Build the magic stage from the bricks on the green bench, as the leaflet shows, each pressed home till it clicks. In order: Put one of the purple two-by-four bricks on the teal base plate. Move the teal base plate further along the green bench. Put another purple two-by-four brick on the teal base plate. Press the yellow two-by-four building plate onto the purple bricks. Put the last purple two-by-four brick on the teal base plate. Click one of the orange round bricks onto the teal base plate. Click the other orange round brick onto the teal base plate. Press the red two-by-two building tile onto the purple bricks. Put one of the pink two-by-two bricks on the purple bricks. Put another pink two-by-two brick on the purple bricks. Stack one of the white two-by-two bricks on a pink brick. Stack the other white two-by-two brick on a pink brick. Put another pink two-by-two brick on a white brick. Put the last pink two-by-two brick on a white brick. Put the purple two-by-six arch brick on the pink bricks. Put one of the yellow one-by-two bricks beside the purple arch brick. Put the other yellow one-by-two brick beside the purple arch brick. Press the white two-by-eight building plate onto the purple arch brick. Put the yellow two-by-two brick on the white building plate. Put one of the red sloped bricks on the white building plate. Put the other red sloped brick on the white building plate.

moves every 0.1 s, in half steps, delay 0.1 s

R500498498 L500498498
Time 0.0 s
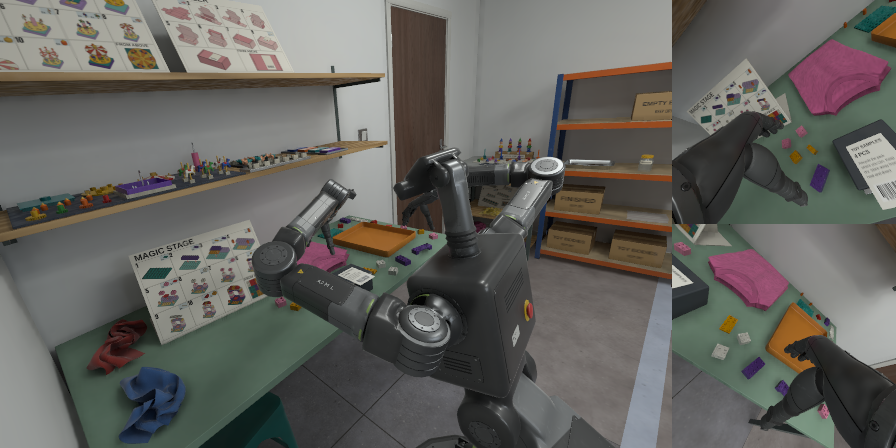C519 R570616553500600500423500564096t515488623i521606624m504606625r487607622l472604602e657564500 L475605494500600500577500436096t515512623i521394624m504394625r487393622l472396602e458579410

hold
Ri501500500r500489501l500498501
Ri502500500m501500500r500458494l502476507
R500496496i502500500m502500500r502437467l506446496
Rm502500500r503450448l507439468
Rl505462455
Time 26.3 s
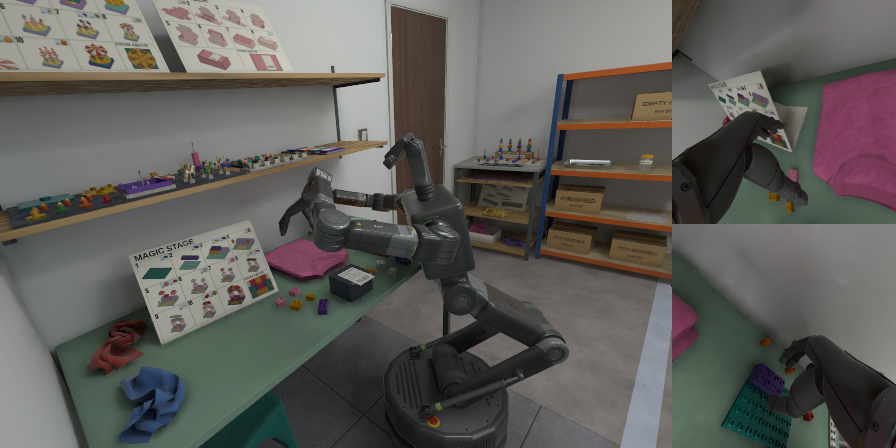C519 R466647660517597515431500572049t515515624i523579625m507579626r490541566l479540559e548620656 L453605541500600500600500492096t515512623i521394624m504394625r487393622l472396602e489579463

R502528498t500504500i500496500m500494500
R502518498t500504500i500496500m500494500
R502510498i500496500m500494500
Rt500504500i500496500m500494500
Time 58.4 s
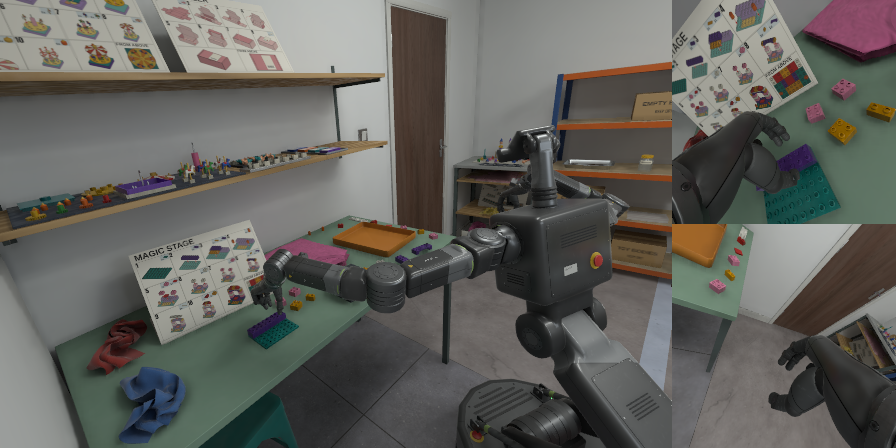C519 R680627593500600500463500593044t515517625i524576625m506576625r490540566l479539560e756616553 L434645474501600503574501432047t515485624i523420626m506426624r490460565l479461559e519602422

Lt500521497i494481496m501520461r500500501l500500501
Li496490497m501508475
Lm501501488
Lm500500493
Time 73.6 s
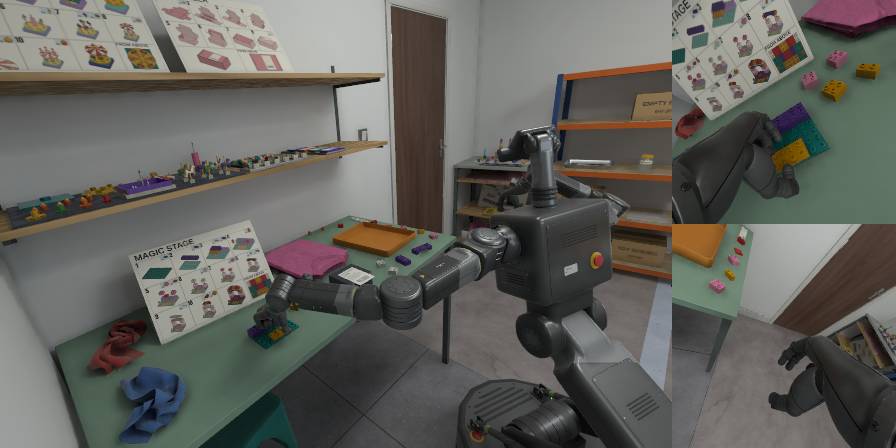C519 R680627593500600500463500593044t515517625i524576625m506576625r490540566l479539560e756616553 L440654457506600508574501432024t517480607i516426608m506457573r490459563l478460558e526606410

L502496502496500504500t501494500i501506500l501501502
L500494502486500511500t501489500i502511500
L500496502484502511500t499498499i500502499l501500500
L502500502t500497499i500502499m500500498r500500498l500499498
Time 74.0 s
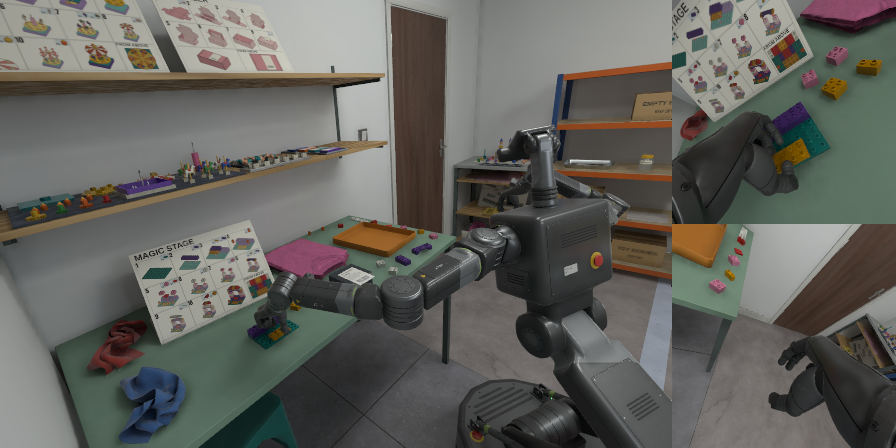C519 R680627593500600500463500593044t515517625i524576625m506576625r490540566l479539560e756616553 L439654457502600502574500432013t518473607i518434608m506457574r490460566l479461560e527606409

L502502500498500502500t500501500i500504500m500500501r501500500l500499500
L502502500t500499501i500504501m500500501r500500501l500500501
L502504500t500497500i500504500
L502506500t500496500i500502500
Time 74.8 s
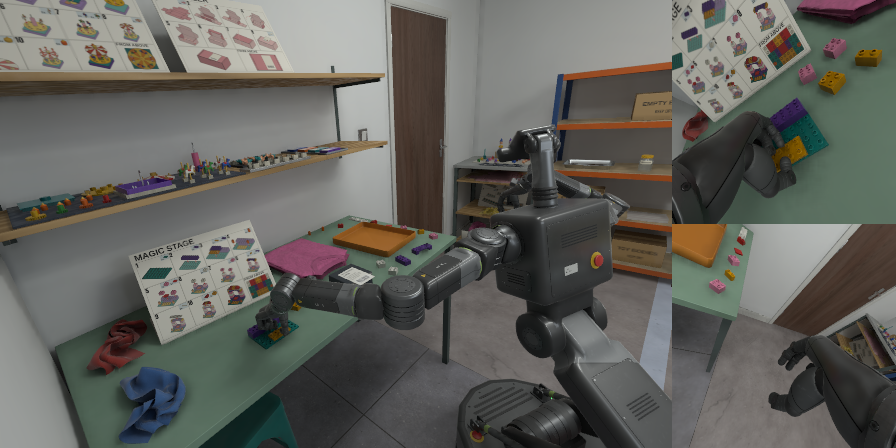C519 R680627593500600500463500593044t515517625i524576625m506576625r490540566l479539560e756616553 L440657457500600500573500432007t517469605i518438608m506457574r490460566l478461559e527605409

L500516502t501498500i501504498m500500498r500500498l500500498
L500520502t501496500i501506498m500500497r500500497l500500497
L500524502m500500497l501500497
L502526500m500500497r500500497l501499497
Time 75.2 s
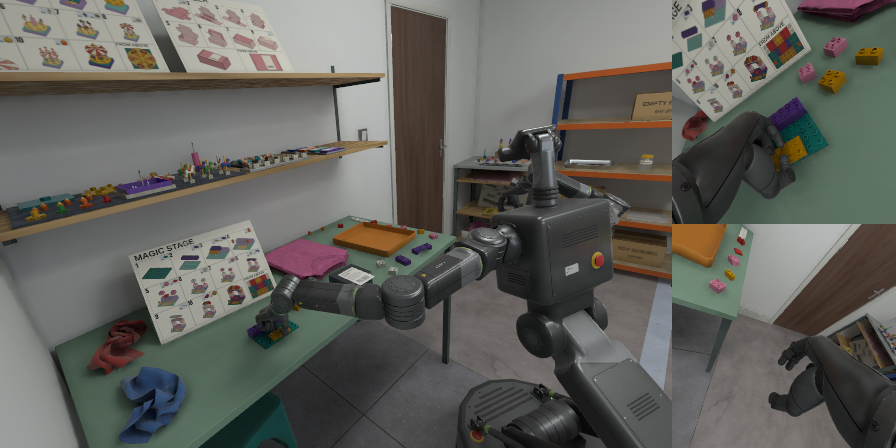C519 R680627593500600500463500593044t515517625i524576625m506576625r490540566l479539560e756616553 L439658457499600501574501432004t518466603i518439607m506456571r490460564l479461557e527605409

L502528500t500499502m500500497r500500497
L502532500t500501503i500503499m500500497l500500498
L496502502500500500500t500503504i500502500m500500497r499500497l500500498
L496500502r499499498l500499499
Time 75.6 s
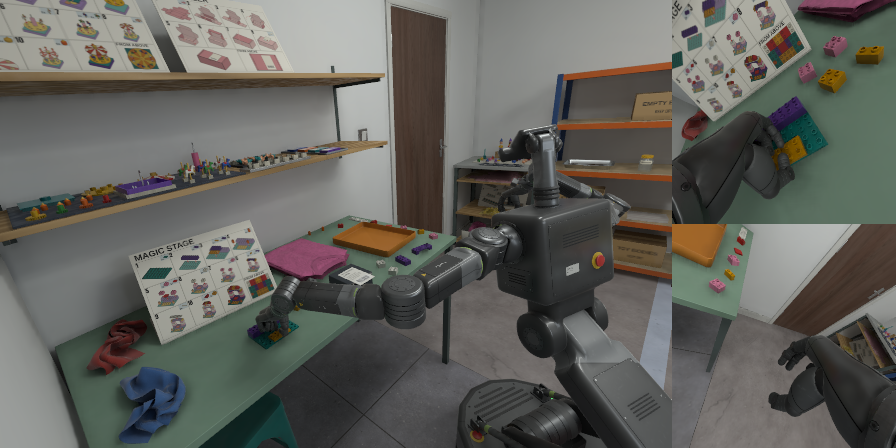C519 R681627593500600500463500593044t515517625i524576625m506576625r490540566l479539560e756616553 L439658457499600502574502432002t518464601i518439606m506456568r491460561l479460555e527606409

Lm500499500r499498499
Lt500501502i500499500m500500501r500499501l500500501
Lt500500502
Lm500500501
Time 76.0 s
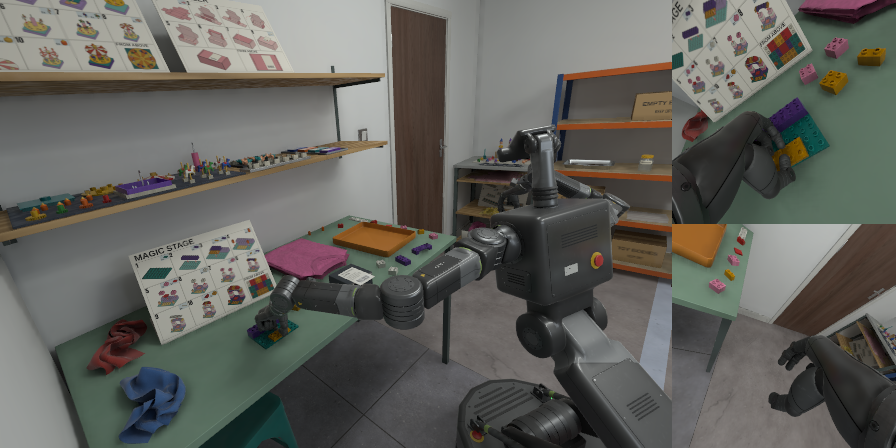C519 R680627593500600500463500593044t515517625i524576625m506576625r490540566l479539560e756616553 L439658457499600502574502432003t518466604i518440607m506456567r490459560l478460554e527605409

L502500500t499503503i499498501m500500504r500501503l500501503
L502478500
L500452500t499504503
L500432500m500500502r500500502l500500502
L502432502m500500502r500500502
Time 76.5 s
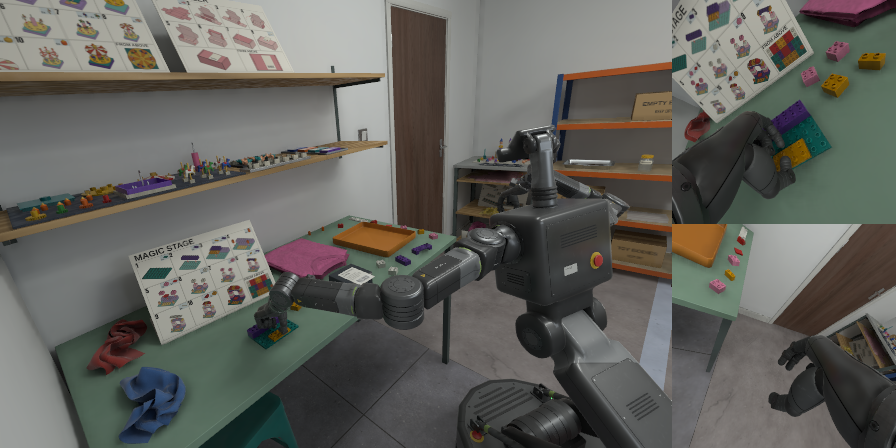C519 R680627593500600500463500593044t515517625i524576625m506576625r490540566l479539560e756616553 L439654457499600502574502432007t517469607i518438608m506456571r490460563l478461557e527605409

L504456502t500499499m500500502r500500502l501500502
L502480502m500500502r500500502
Lm500500502
hold
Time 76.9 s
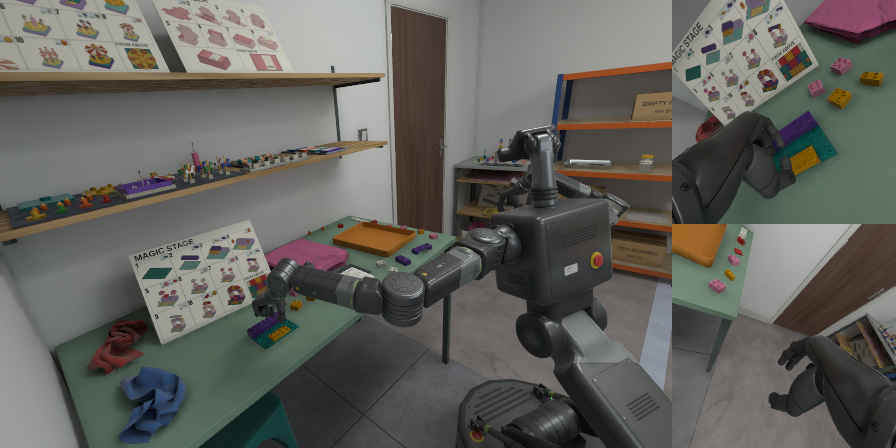C519 R680627593500600500463500593044t515517625i524576625m506576625r490540566l479539560e756616553 L439645457499600502574502432007t517469606i518438608m506457573r490460565l479461559e527604409

L502498500
hold
hold
L502498498
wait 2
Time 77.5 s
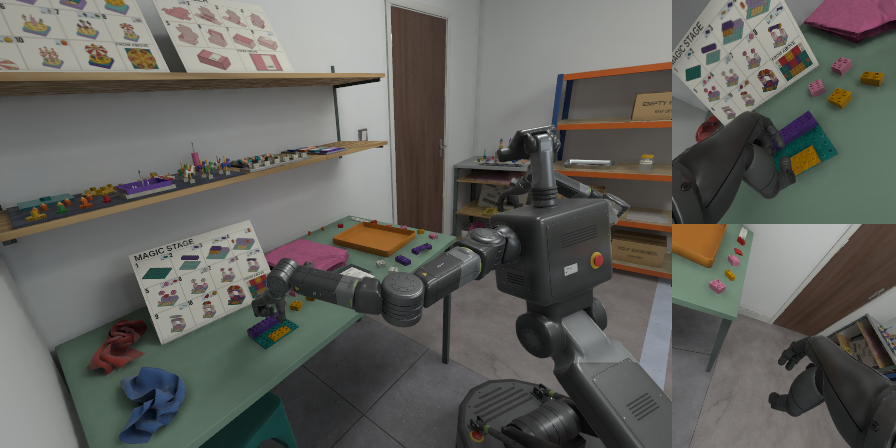C519 R680627593500600500463500593044t515517625i524576625m506576625r490540566l479539560e756616553 L439645457499600502574502432006t517468606i518438608m506457574r490460566l479461559e527604409

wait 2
Lt501503504i499496506m500500503
Lt501513514i499484515m499495523
Lt502527518i500469517m498472544
Lt499536512i506464509m497446544
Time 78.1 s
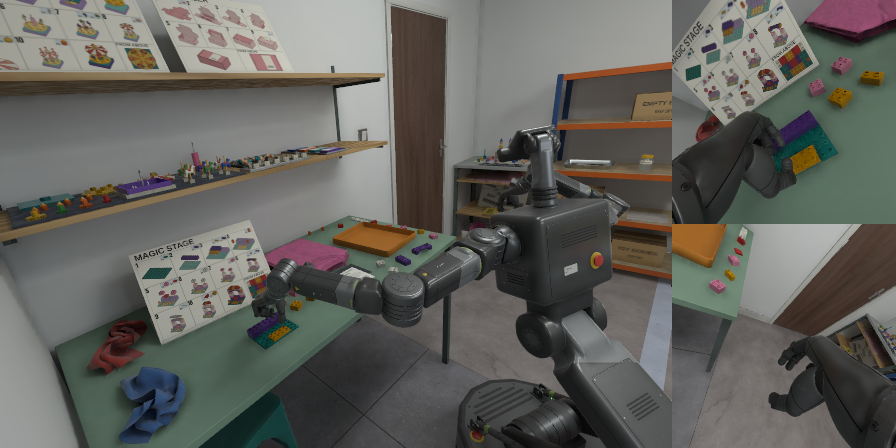C519 R680627593500600500463500593044t515517625i524576625m506576625r490540566l479539560e756616553 L439645457499600502574502432014t518473612i517431616m507457581r490460566l479461559e527604409

Lt499528504m500449527
Lt497517499i506490499m503470507
L502498502i503497499m503484499
Lt498503499m501491499
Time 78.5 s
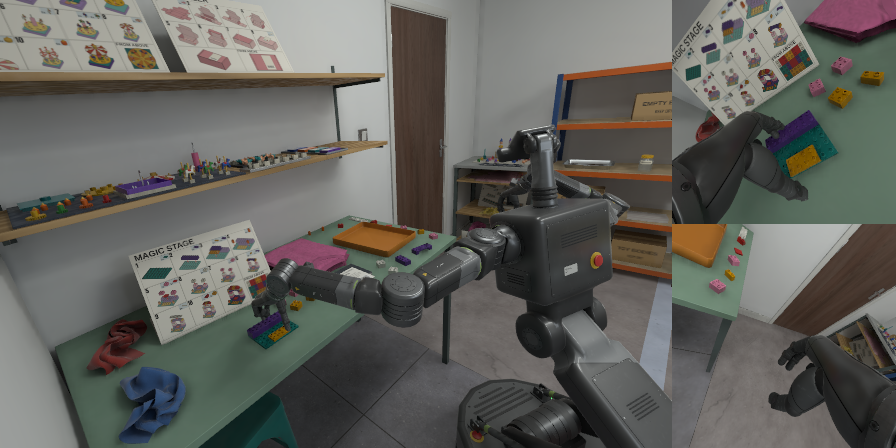C519 R680627593500600500463500593044t515517625i524576625m506576625r490540566l479539560e756616553 L439645457499600502574502432095t517509624i523396625m505402626r490460566l479461559e527604409

Li500498499
L502494500t499498501i500502501m500504500
L504472502t500492501i500504500m500505500
L512450509500502500500t500496501m500505500
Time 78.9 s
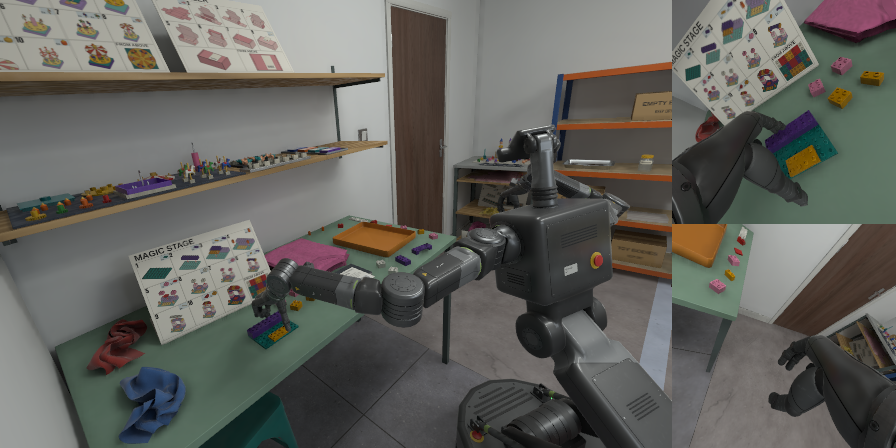C519 R680627593500600500463500593044t515517625i524576625m506576625r490540566l479539560e756616553 L439645457499600502574502432096t515512623i524398625m506395625r490460566l479461559e527604409

L538440532500504500500t500494501i500503500m500505500
L563448555498504500500t500497501i500500501m500502500r500500499
L579466570498506500500t499500500i500502500m500501500r500499500e517506479
L586482576500506500500t500502500i500501500m500501500r500499500
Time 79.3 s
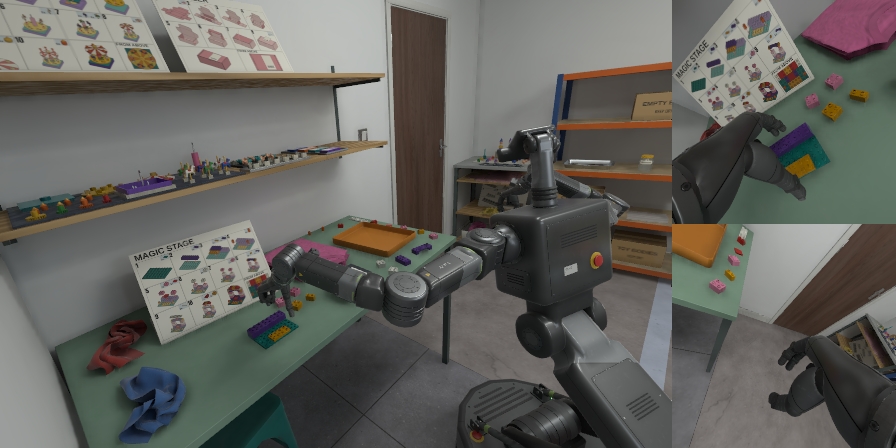C519 R680627593500600500463500593044t515517625i524576625m506576625r490540566l479539560e756616553 L445635463499600501572502431089t515505625i524401626m506402625r490460566l479461559e528602407

L590492582500506498500t500498501i500502500m500503500r500500499l500500499
L590496582500506498500t500492502i500503500m500505500r500500497l500500497
L592498582500506498500m500505500
L592498582500508500500t500501499i500499499m500498500r500500501l500500501
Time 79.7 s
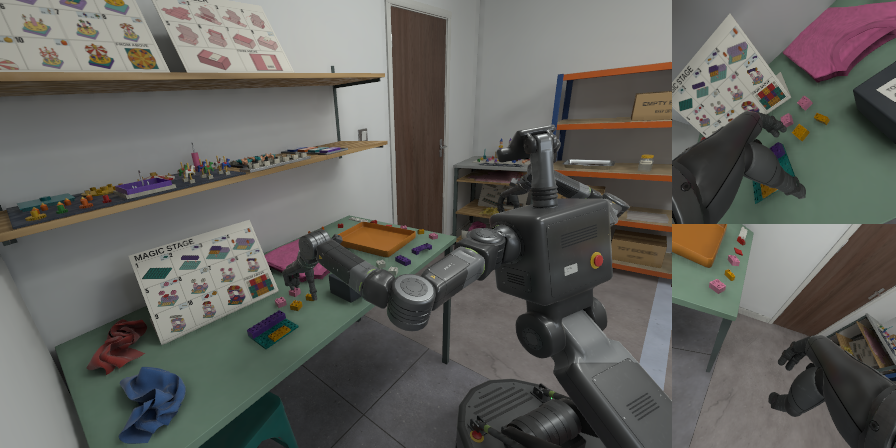C519 R680627593500600500463500593044t515517625i524576625m506576625r490540566l479539560e756616553 L462633478499600501569501428084t515503626i524404626m506404625r490460565l479461558e531603404

L590498580500508500500t500504499i500498500m500499500e492500508
L590498580t500507498i500497500m500497500e485500519
L590498582500506498500t500504499i501500500m500499500e479498525
L590498580500506498500t500497500i500503500m500502500r500500499l500500499e474496535
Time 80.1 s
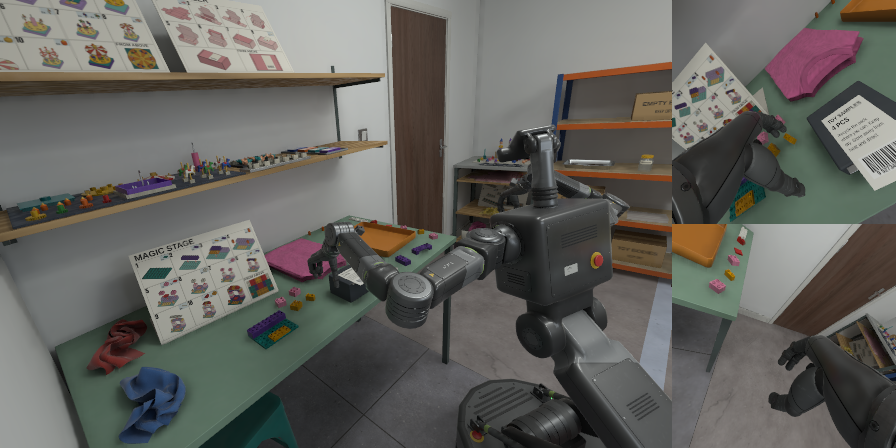C519 R680627593500600500463500593044t515517625i524576625m506576625r490540566l479539560e756616553 L481633494499600501566501425085t515503625i524403626m506404625r490460565l479461559e529602406

L590498582500508498500t500491502i500505501m500505500r500500497l501500497e470494541
L590498580500506500500t500491502e466496550
L590498580500506500500t500503499i500497499m500497500r500500502l500500502
L590496580500506500500t500506498r500500502l500500502
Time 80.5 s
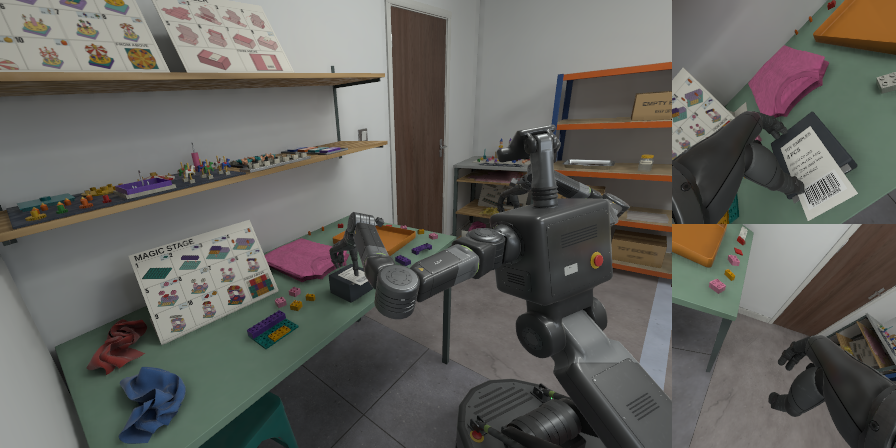C519 R680627593500600500463500593044t515517625i524576625m506576625r490540566l479539560e756616553 L499633510500600500563500422076t515498626i524407627m506408625r490460563l479461557e523601414

L590500580500508498500i500496499r500500502
L590498582r500500501l500500501
L590498580500506500500
L590498580500506500500
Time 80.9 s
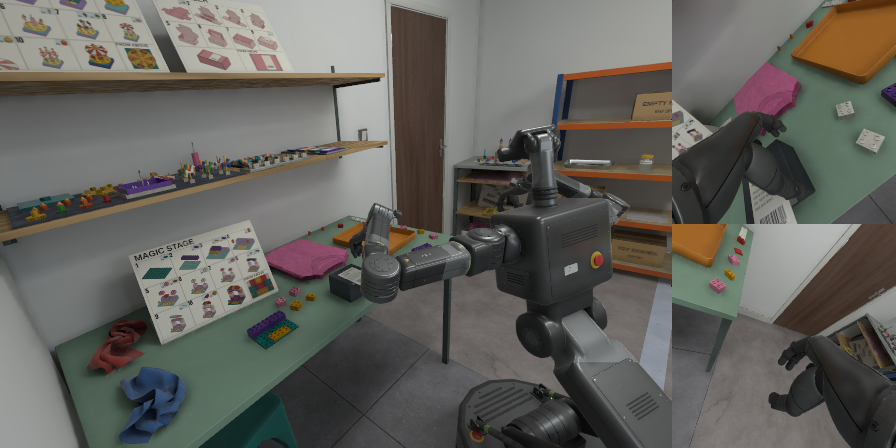C519 R680627594500600500463500593044t515517625i524576625m506576625r490540566l479539560e756616553 L517633527500600500560500420086t515504624i524403625m506403625r490460566l479461559e516599430

L590498580500508500500
L588498578500506500500e487492621
L588504578500506500500e495488620
L588510578500506500500e503492620
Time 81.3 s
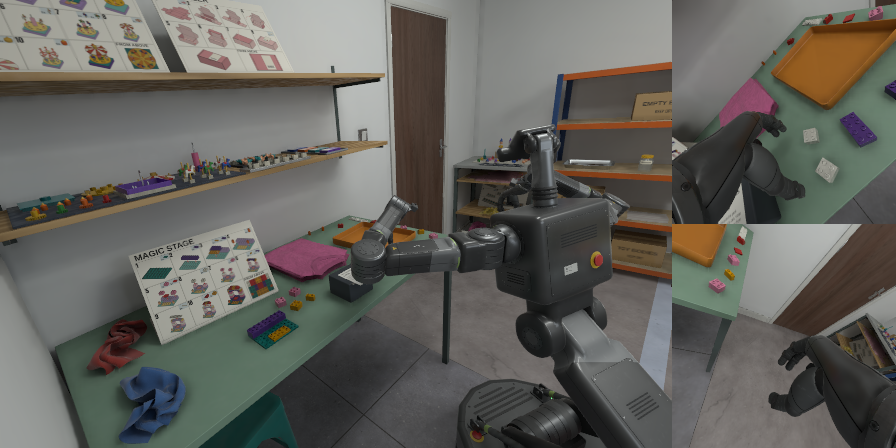C519 R680627594500600500463500593044t515517625i524576625m506576625r490540566l479539560e756616553 L534633543500600500556500417086t515504624i524403625m506403625r490460566l478461560e511599453

L585528574500506500500e511502614
L575544565500506500500e514512595
L552554544500506500500
L529556523
